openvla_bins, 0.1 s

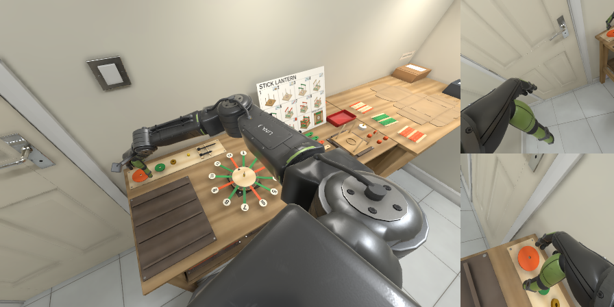R -359 67 682, -1 67 74, -89 -35 30, 80, tips 15 -1 125, 24 94 125, 6 94 125, -10 40 66, -22 39 59. L -570 305 79, 0 67 74, 66 56 -51, 96, tips 15 12 123, 21 -106 124, 4 -106 125, -13 -107 122, -28 -104 102. Base. Head -41 48. Camera 607, 0 -67 -74

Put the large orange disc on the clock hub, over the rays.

124 128 130 128 133 135 214 128 128 128 128 128 128 128 128 128 128 128 128 128 128 128 128 128 128 128 128 128 255 128 128 128 128 128 128 128 128 128 128 128 128 128 128 128 128 128 128 128 128
